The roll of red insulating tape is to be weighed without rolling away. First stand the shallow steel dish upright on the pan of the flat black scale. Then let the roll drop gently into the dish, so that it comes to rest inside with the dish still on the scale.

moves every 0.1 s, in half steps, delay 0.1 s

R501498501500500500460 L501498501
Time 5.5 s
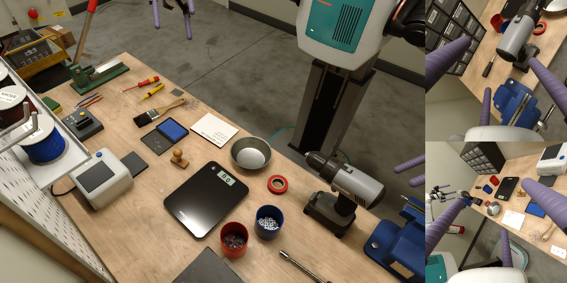C550 R472606451513541410402489481116e500610595 L598633325418555486504530595116e719638391

R510506496501502499460
R523520487504506496460
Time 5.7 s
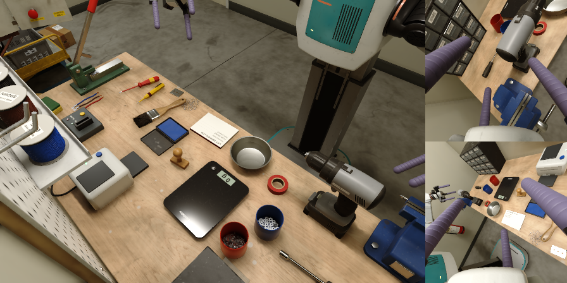C550 R472606451512541410402489481115e500610595 L598633325418555486504530595116e719638391

R537538475510510493460
R548552464515516489466
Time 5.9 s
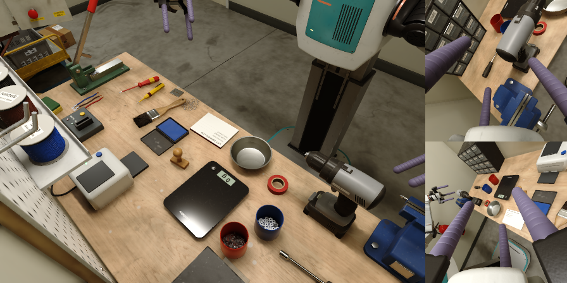C550 R475609449511544411402492484067e500609595 L597633325418555486504530595116e719638391

R553558457518518487500
R554558456518518487500
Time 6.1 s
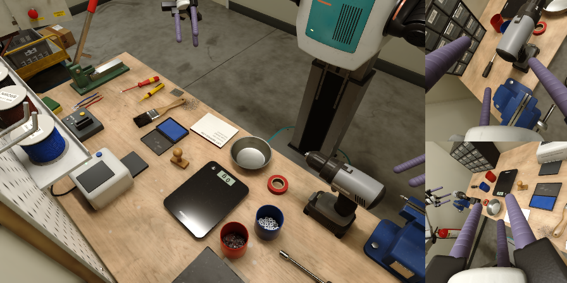C550 R481615444507549413401497490046e499608593 L598633325418555486504530595116e719638391

R552560456518518487500
R550558457516518485500
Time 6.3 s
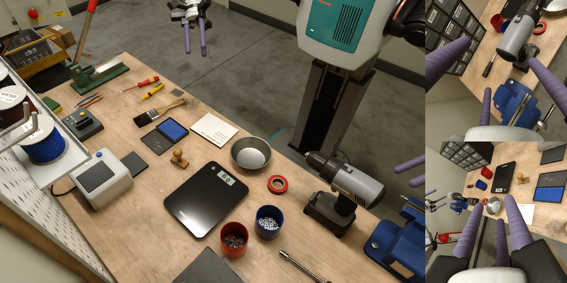C550 R487622439504554416400502496046e495605590 L598633325418555486504530595116e719638391

R551558458516520485500
R551556458518520487500
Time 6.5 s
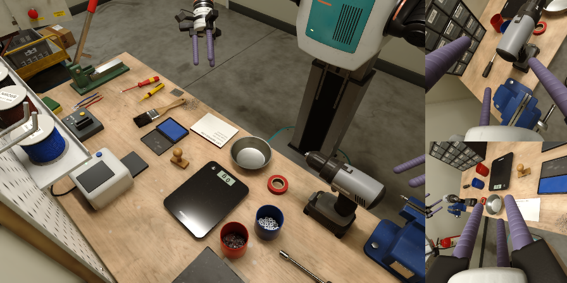C550 R492629434502559420400508504046e491600585 L597633325418555486504530595116e719638391

R554558459518520487500
R557562462519520485500
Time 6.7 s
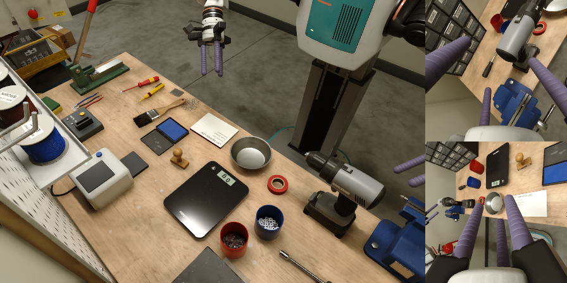C550 R498636429499565424401512512046e486595577 L598633325418555486504530595116e719638391

R561564463519520485500
R565568465519520485500e460470388
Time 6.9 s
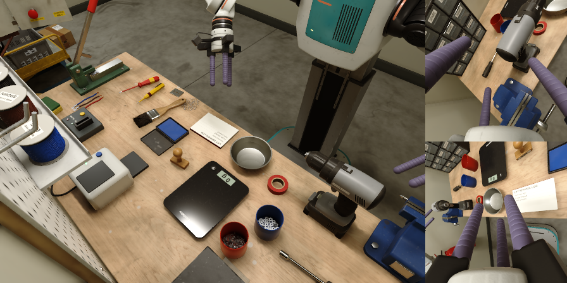C550 R504643425497570429404517520046e481590567 L598633325418555486504530595116e719638391

R567570469518520484500
R568574473518522484500
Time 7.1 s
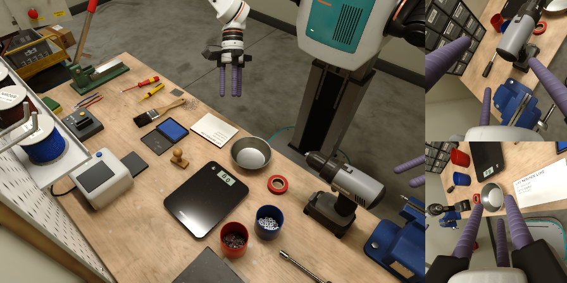C550 R512651420496576435406520529046e477586554 L598633325418555486504530595116e719638391

R565580479519522485500
R555578483518518487500
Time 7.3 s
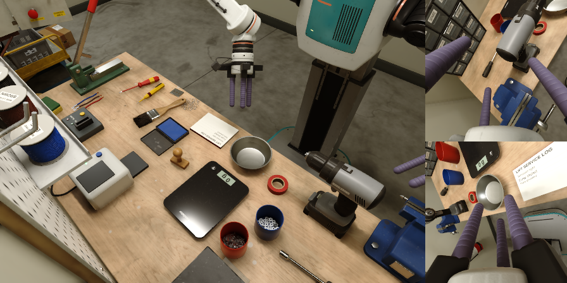C550 R519660417496580441411523538046e474585541 L598633325418555486504530595116e719638391

R536562486513514488500
R519542494509510492500
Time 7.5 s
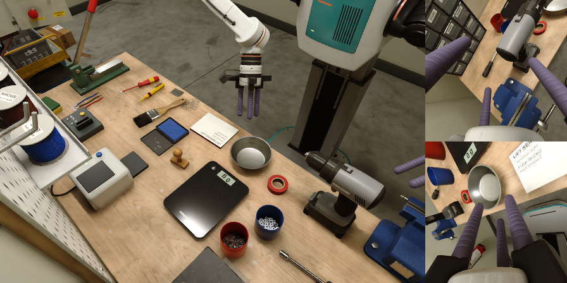C550 R525668415496584446414525545046e473585528 L598633325418555486504530595116e719638391

R507520502
R501504504
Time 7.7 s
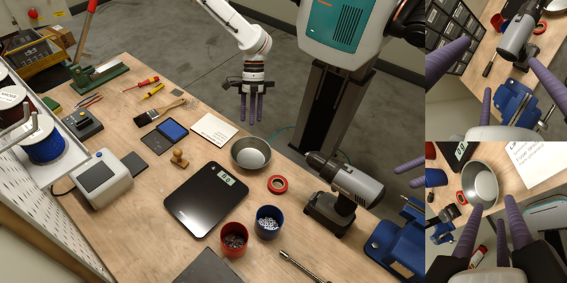C550 R526672414496586449417526549046e472587522 L598633325418555486504530595116e719638391

hold
hold
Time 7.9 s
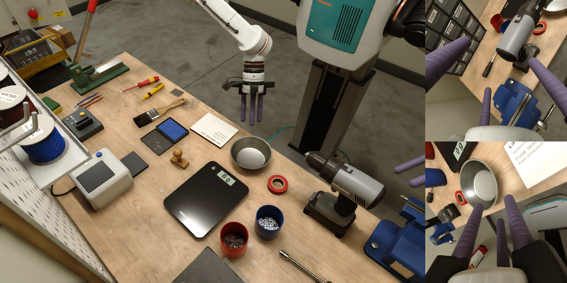C550 R526672414496586449417526549046e472587522 L598633325418555486504530595116e719638391

hold
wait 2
R498496504
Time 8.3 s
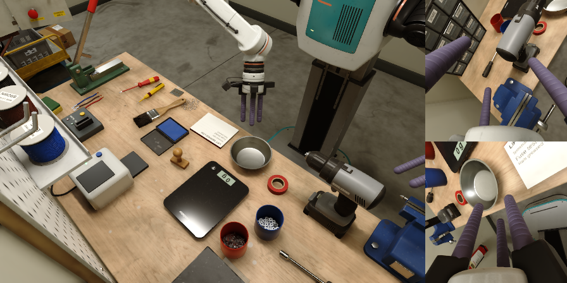C550 R526672414497586449416526549046e472587522 L598633325418555486504530595116e719638391

hold
hold
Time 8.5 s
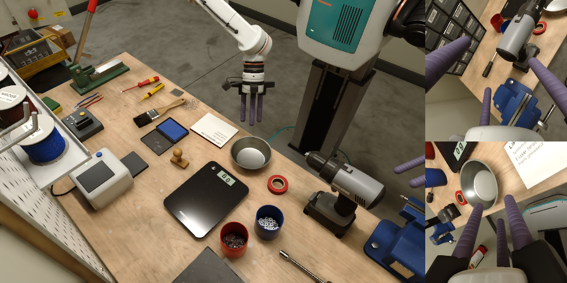C550 R526672414497586449416526549046e472587522 L598633325418555486504530595116e719638391

R502518493
R501538480
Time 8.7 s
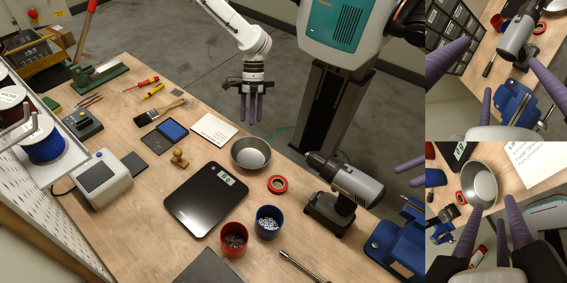C550 R526672414497586449416526549046e472587522 L598633325418555486504530595116e719638391

R498550472
R499554469
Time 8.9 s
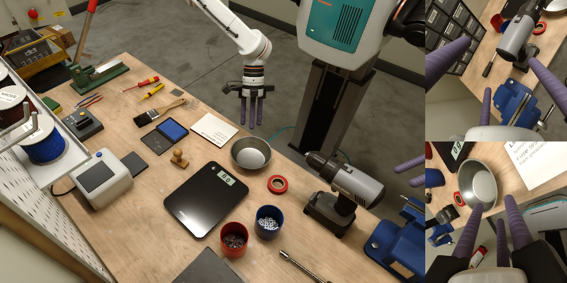C550 R526676412497586449416526549046e472589519 L598633325418555486504530595116e719638391

R501546475
R501534483
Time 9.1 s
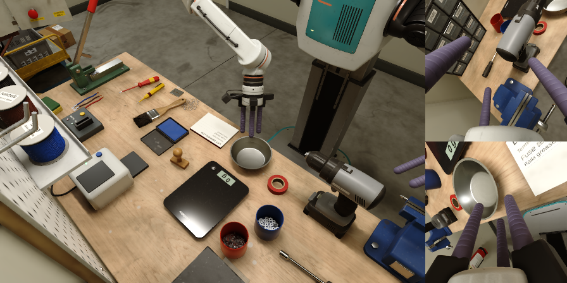C550 R526683408497586449416525549046e472593514 L598633325418555486504530595116e719638391

R499516493
hold
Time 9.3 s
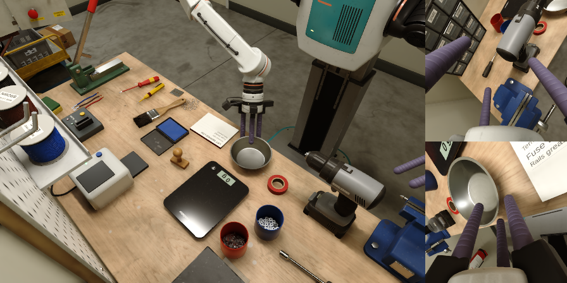C550 R526687406497586449416526549046e473595511 L598633325418555486504530595116e719638391

hold
hold
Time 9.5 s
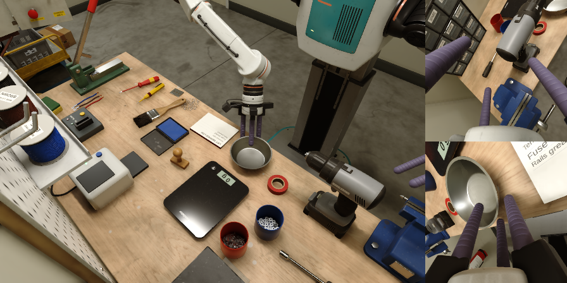C550 R526687405497586449416526549046e473596511 L598633325418555486504530595116e719638391

hold
R500498503500498500460
R500498503500498500460
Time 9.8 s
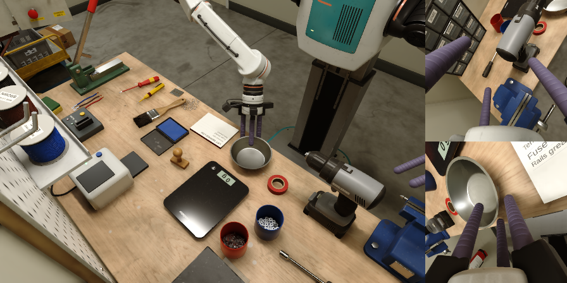C550 R526687405497586449416526548046e473596511 L598633325418555486504530595116e719638391

R500498503500500500460
hold
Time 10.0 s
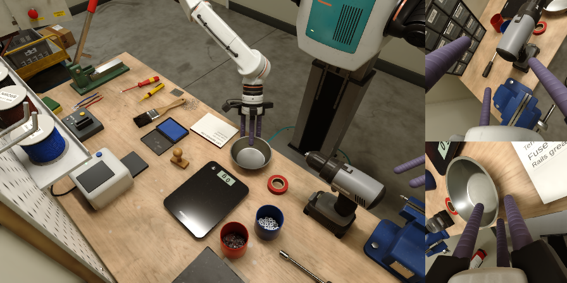C550 R526687405497586449416526548037e473596511 L598633325418555486504530595116e719638391

R500498503500500500475
hold
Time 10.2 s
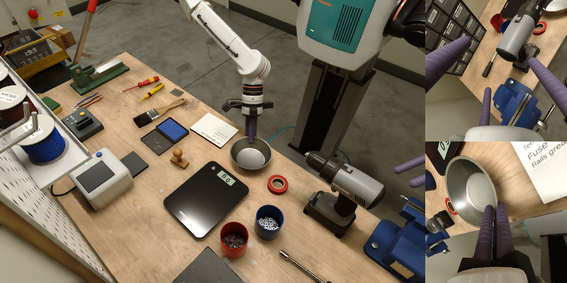C550 R526687405497586449416526548009e473596511 L598633325418555486504530595116e719638391

hold
hold
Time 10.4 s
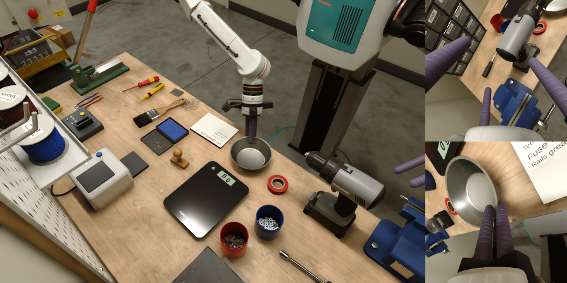C550 R526687405497586449416525548009e473595511 L598633325418555486504530595116e719638391

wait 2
R499482501
R496462498
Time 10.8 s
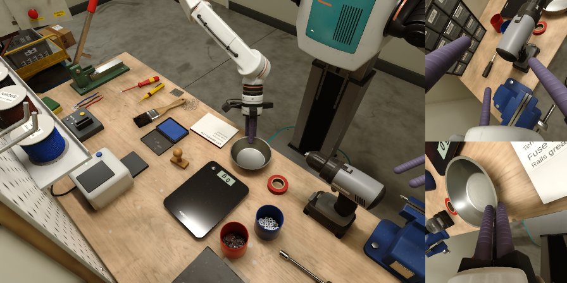C550 R526687405497586449416525548009e473595511 L598633325418555486504530595116e719638391

R486442488
R476434476
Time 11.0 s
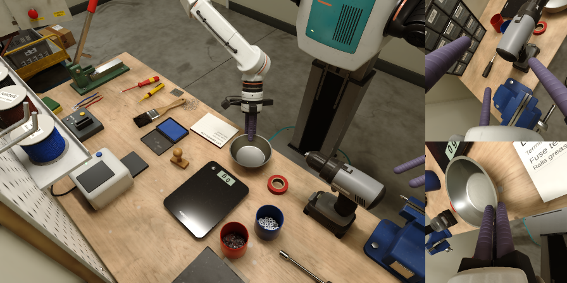C550 R525682405497586449416525548009e473593511 L598633325418555486504530595116e719638391

R474444475
R480464481
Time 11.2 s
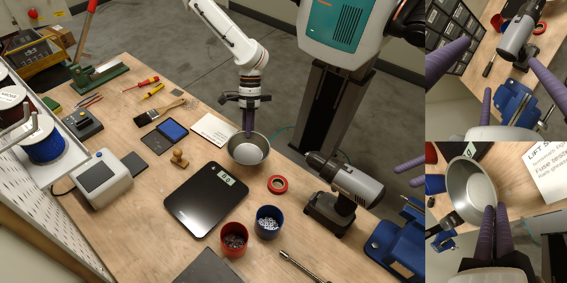C550 R522675402497586449416525548009e473589512 L598633325418555486504530595116e719638391

R489482488497500500500
hold
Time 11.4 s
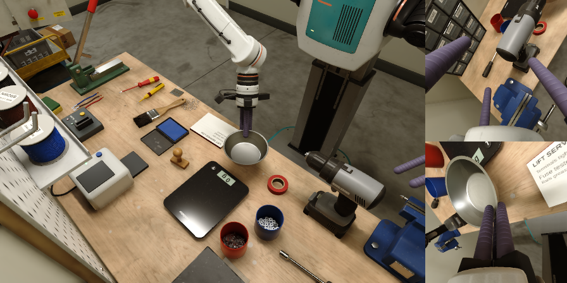C550 R520672399497586449416526548009e474587512 L598633325418555486504530595116e719638391

hold
hold
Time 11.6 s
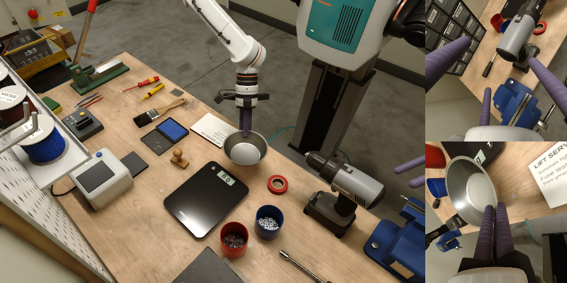C550 R520672399497586449416526548009e474587512 L598633325418555486504530595116e719638391

R500498503
R497498500
R486496491500502500500
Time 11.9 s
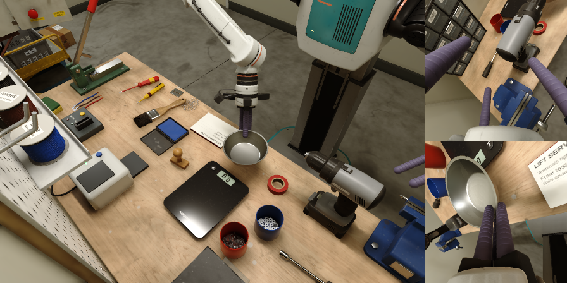C550 R520672399497586449416526548009e474587512 L598633325418555486504530595116e719638391

R473494476500504500500
R457492456500506500500
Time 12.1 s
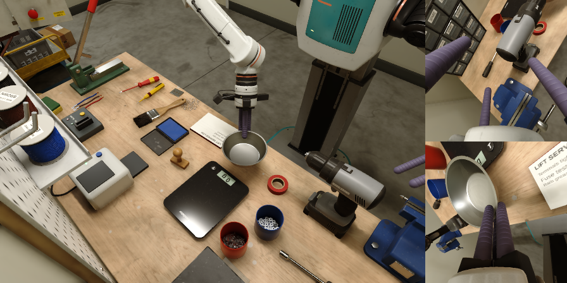C550 R518672398497586449416526549009e474587512 L598633325418555486504530595116e719638391

R443490441500506500500
R435488435499508501500
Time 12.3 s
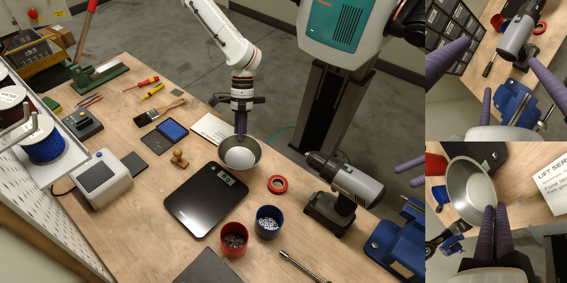C550 R514671393496586449418526550009e474587509 L598633325418555486504530595116e719638391

R432488435497510500500
R432492432497508500500
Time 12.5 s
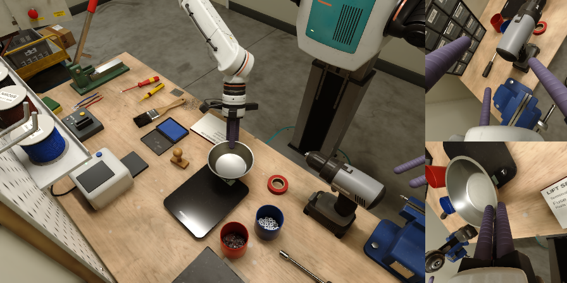C550 R507670385494586450419525553009e475587505 L598633325418555486504530595116e719638391

R434498433499508501500
R439518439499510501500
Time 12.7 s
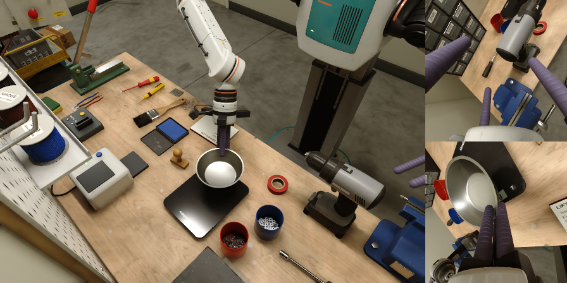C550 R499670377493586450421526555009e476588500 L598633325418555486504530595116e719638391

R447538448499508501500
R466548469
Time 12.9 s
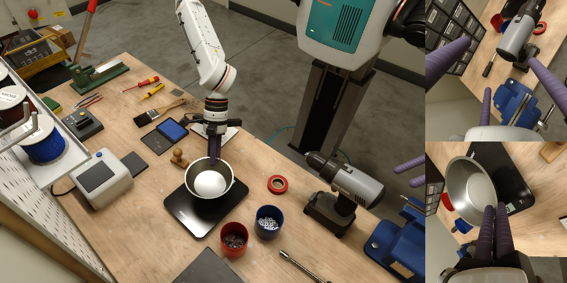C550 R493671370491586450423526558009e478590495 L598633325418555486504530595116e719638392

R486546491499502501500
R499534501
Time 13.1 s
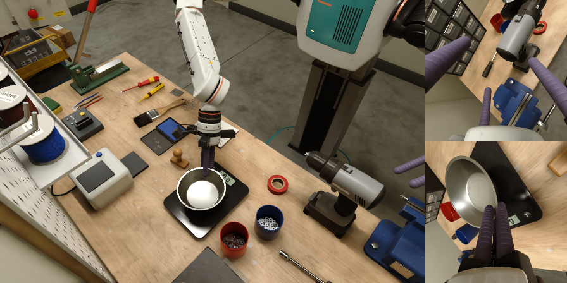C550 R488677366491586451424526559009e479594491 L598633325418555486504530595116e719638392

R500522503
R500512503
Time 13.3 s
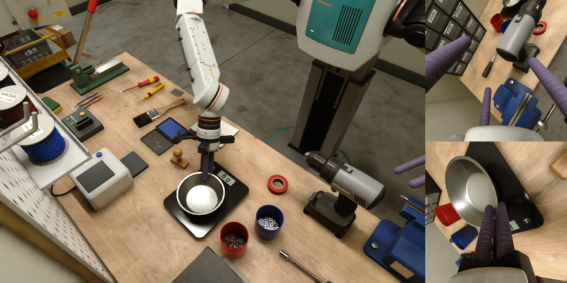C550 R488681365490586450424525560009e479596490 L598633325418555486504530595116e719638392

hold
hold
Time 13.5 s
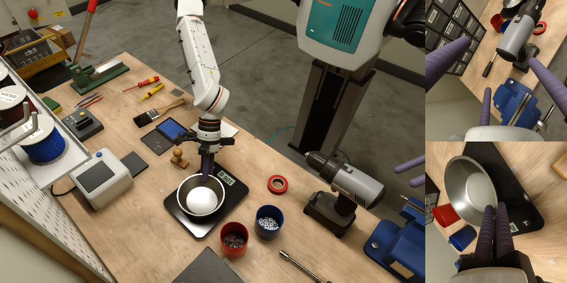C550 R488683365490586450424525559009e479597490 L598633325418555486504530595116e719638392

R501500504500500500517
hold
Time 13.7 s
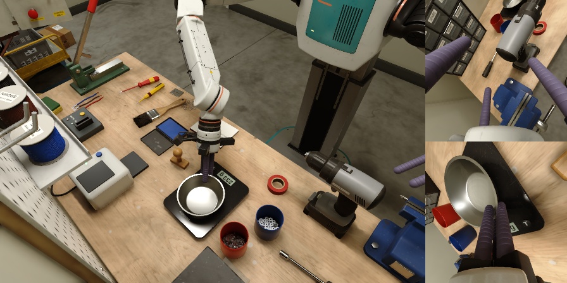C550 R488683365490586450424525559009e479597490 L598633325418555486504530595116e719638392

hold
R500500503
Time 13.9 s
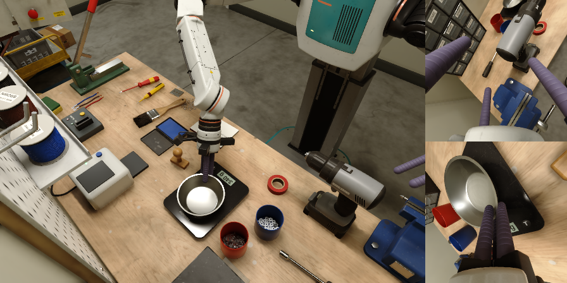C550 R488683365490586450424525559014e479597490 L598633325418555486504530595116e719638392

hold
hold
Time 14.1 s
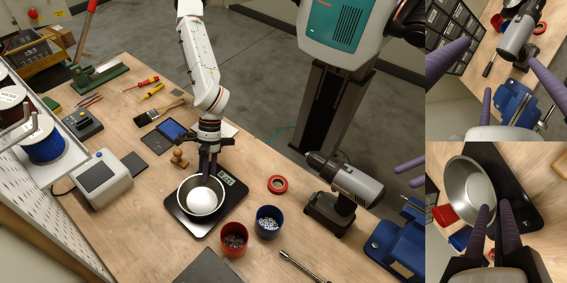C550 R488683365490586450424525559026e479597490 L598633325418555486504530595116e719638392

hold
hold
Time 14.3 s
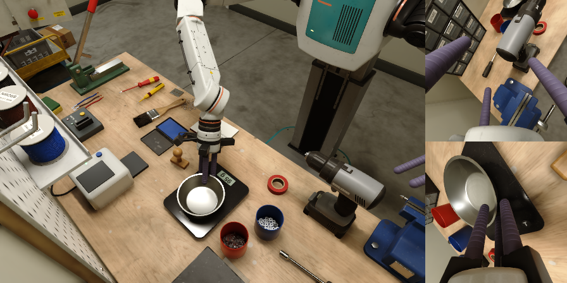C550 R488683365490586450424525559026e479597490 L598633325418555486504530595116e719638392

R502478511500500500540
R508456520500500500540
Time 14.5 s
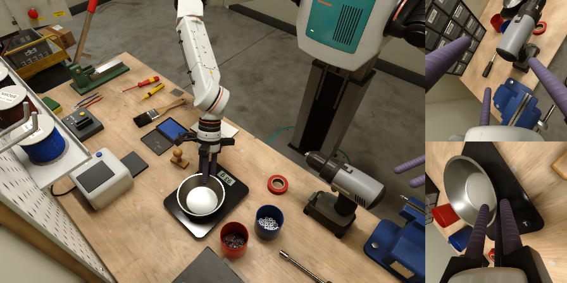C550 R488683365490586450424525559026e479597490 L598633325418555486504530595116e719638392

R526434528497498500540
R550426531497494500540
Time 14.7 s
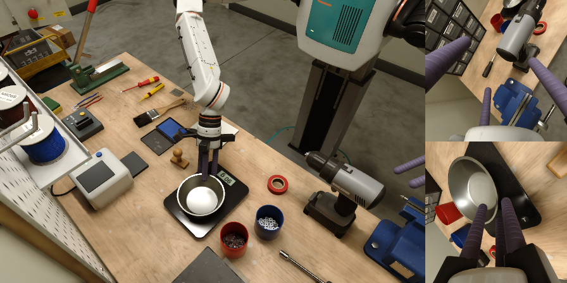C550 R489679367490586450424525559045e478594492 L598633325418555486504530595116e719638392

R575436523497492500523
R597458512497490500500
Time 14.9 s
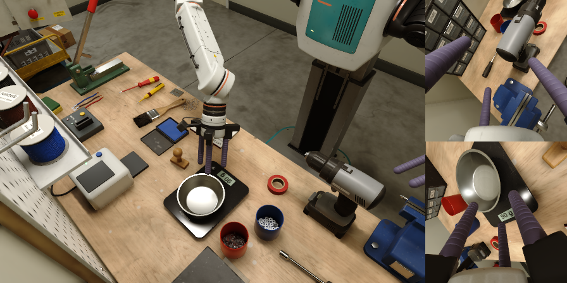C550 R494671370491585449423526558068e478590496 L598633325418555486504530595116e719638392

R606478503497488500500
R608490496497488500500
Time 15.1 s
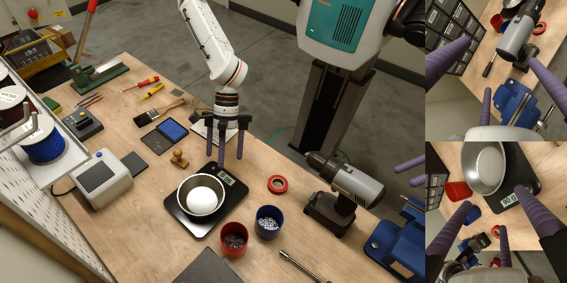C550 R504666372492585447420527554089e478586495 L598633325418555486504530595116e719638392

R608496496497490500500
R609500498494490500500
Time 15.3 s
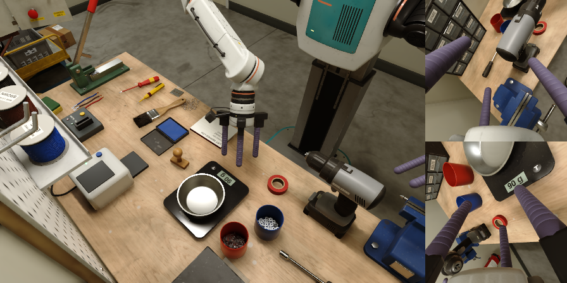C550 R516665371495584446418527550089e480585492 L598633325418555486504530595116e719638391

R606510495494488500500
R597520493497490500500
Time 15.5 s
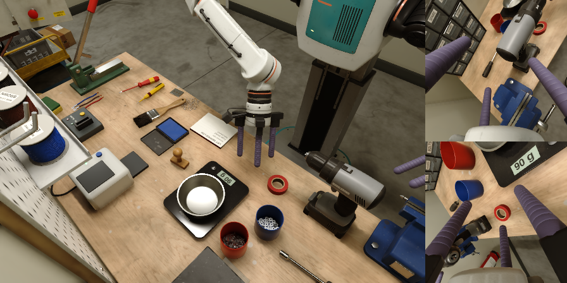C550 R528665371496583444416528547089e482585487 L598633325418555486504530595116e719638391

R564530493497492500500
R530536494497494500500
